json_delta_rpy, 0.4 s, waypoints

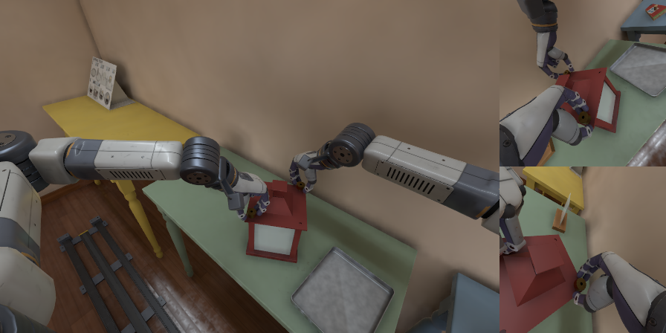R 614 56 972, 0 0 -100, 68 73 0, 28, tips 15 25 124, 24 68 125, 6 69 125, -10 41 59, -22 40 54. L 465 158 971, -1 1 -100, -80 61 1, 27, tips 15 -26 124, 23 -67 125, 6 -68 125, -10 -42 59, -22 -41 53. Base. Camera 130 31 1407, 73 28 -62, 36 -93 0

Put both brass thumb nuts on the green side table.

{"right": {"position": {"x": 0.6, "y": 0.9, "z": 0.1}, "rotation": {"roll": 0.1, "pitch": 0.1, "yaw": -41.8}, "grip": 0.30, "thumb": {"thumb_x": 0.0, "thumb_y": -0.4, "thumb_z": 0.9}, "index": {"index_x": 0.0, "index_y": 1.2, "index_z": 1.0}, "middle": {"middle_x": 0.0, "middle_y": 0.1, "middle_z": 0.0}, "ring": {"ring_x": 0.1, "ring_y": -0.9, "ring_z": 5.5}, "little": {"little_x": 0.5, "little_y": -0.7, "little_z": 4.5}}, "left": {"position": {"x": 1.4, "y": 0.0, "z": 1.0}, "rotation": {"roll": -0.5, "pitch": -0.4, "yaw": -39.9}, "grip": 0.29, "thumb": {"thumb_x": 0.0, "thumb_y": -0.3, "thumb_z": 0.0}, "index": {"index_x": 0.4, "index_y": -1.1, "index_z": 0.0}, "middle": {"middle_x": 0.0, "middle_y": -0.7, "middle_z": 0.0}, "ring": {"ring_x": 0.1, "ring_y": 0.7, "ring_z": 5.3}, "little": {"little_x": 0.6, "little_y": 1.1, "little_z": 5.2}}, "base": {"forward": 0.0, "left": 0.2, "turn_left": 0.0}}
